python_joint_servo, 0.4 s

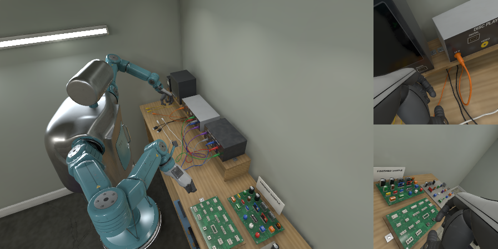R joints 121 63 -116 137 59 -94 133, 436 -300 1022, 17 12 -98, 58 -82 0, 11, tips 17 28 106, 18 66 108, 7 43 74. L joints 24 107 -39 116 85 -42 59, 386 459 950, -13 -34 -93, -84 -47 29, 11, tips 17 -28 106, 17 -66 107, 6 -43 74. Torso joints 306. Base. Camera 397 -780 1743, 8 78 -62, 99 -14 -4
right.servo_j([2.117, 1.099, -2.019, 2.397, 1.021, -1.646, 2.313])
right.gripper.move(0.011)
right.move_thumb(0.017, 0.028, 0.106)
right.move_index(0.018, 0.066, 0.108)
right.move_middle(0.007, 0.043, 0.074)
left.servo_j([0.420, 1.861, -0.682, 2.025, 1.486, -0.731, 1.025])
left.gripper.move(0.011)
left.move_thumb(0.017, -0.028, 0.106)
left.move_index(0.017, -0.066, 0.107)
left.move_middle(0.006, -0.043, 0.074)
torso.move(0.306)
base.move(0.000, 0.000, 0.000)

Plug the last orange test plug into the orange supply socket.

right.gripper.move(0.012)
right.move_middle(0.007, 0.043, 0.073)
left.servo_j([0.748, 1.815, -1.041, 1.808, 1.989, -0.728, -0.140])
left.move_index(0.018, -0.066, 0.107)
left.move_middle(0.006, -0.044, 0.073)
